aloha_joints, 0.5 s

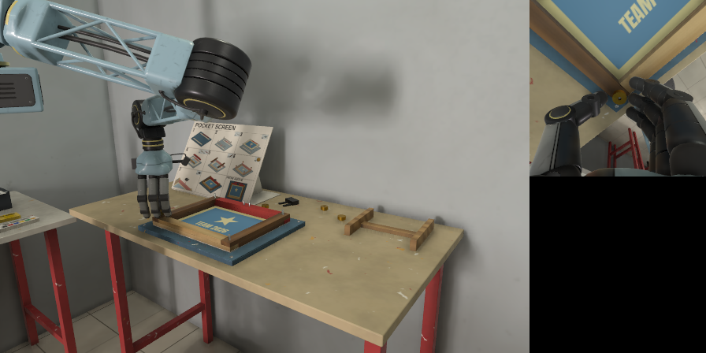R joints 42 104 65 133 63 -83 32, 433 154 68, -1 -3 -100, -44 -90 3, 34, tips 0 -30 175, 30 27 178, 0 28 178, -30 27 178. Torso joints 788. Camera 168 -948 433, 48 84 -25, 86 -50 -2
[0.732, 1.809, 1.127, 2.316, 1.104, -1.452, 0.555, 0.23, 0.000, -0.030, 0.175, 0.030, 0.027, 0.178, 0.000, 0.028, 0.178, -0.030, 0.027, 0.178, 0.788]

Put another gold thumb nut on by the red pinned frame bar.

[0.813, 1.759, 1.160, 2.334, 0.967, -1.392, 0.500, 0.23, 0.000, -0.030, 0.175, 0.030, 0.027, 0.178, 0.000, 0.028, 0.178, -0.030, 0.028, 0.178, 0.789]
